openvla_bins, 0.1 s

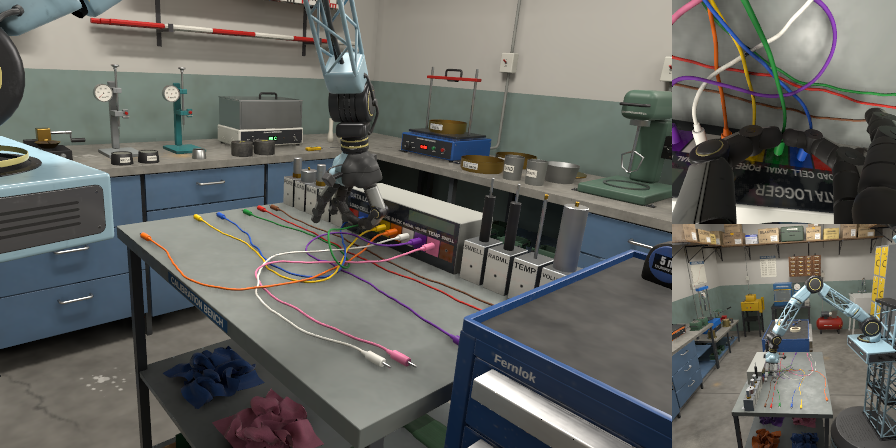R 53 2 1180, 7 91 40, -72 -23 65, 0, tips 0 -14 159, 30 110 168, 0 8 160, -30 111 168. Base. Camera 1242, 6 -95 -29

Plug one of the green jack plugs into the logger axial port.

129 127 129 128 128 128 0 128 130 127 128 128 128 128 126 128 128 128 128 128 128 128
